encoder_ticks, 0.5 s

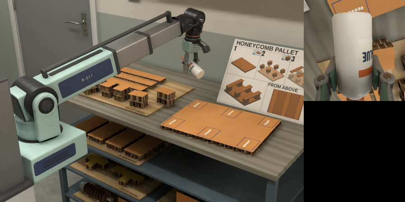R joints 12 101 143 143 5 -101 93, 770 -133 179, 2 8 -100, -97 25 0, 41. Torso joints 622. Camera -731 -1151 843, 70 58 -41, 63 -78 -2
2184,3198,143,143,2102,901,3110,41,622

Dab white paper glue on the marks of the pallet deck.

2200,3169,142,142,2390,905,3062,33,623
